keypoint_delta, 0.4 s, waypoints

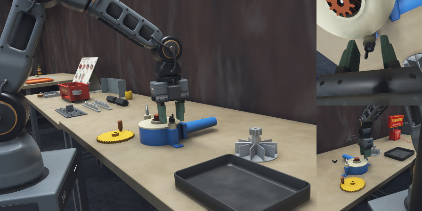R 21 196 803, 0 100 -1, 95 0 30, 40. Base. Camera 279, -2 20 98, 100 8 0

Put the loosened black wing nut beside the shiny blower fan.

R501500500538500512461500488 B500500500
